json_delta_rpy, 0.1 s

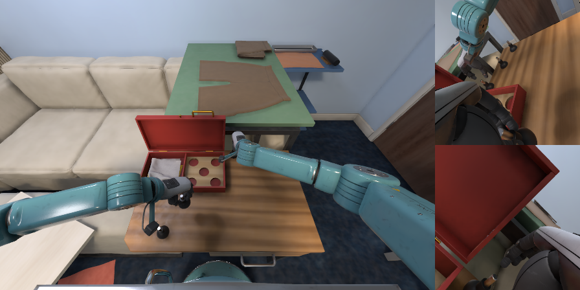R 607 -83 785, 27 0 -96, 96 1 27, 48, tips 15 19 125, 21 74 125, 5 92 125. L 355 113 824, 0 0 -100, -68 73 0, 12, tips 15 -31 124, 21 -57 125, 4 -59 125. Base. Head 0 50. Camera 148 0 1350, 64 0 -76, 0 -100 0

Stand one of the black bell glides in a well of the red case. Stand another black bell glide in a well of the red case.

{"right": {"position": {"x": 0.3, "y": -0.1, "z": -2.1}, "rotation": {"roll": 0.0, "pitch": -0.4, "yaw": 0.2}, "grip": 0.45, "middle": {"middle_x": -0.1, "middle_y": -7.9, "middle_z": 0.6}}, "left": {"grip": 0.00}}
